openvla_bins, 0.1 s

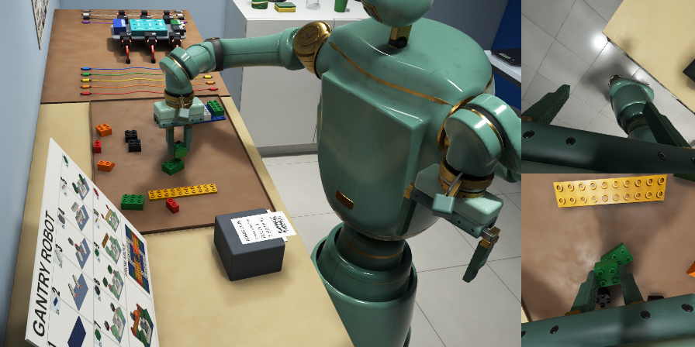R -203 -66 1257, -10 83 55, -88 19 -44, 31. L 265 115 768, -9 82 57, -65 -48 59, 110. Base. Camera 1563, 9 -82 -57

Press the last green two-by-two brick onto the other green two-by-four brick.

132 116 146 127 130 129 0 128 128 128 128 128 128 255 128 128 128
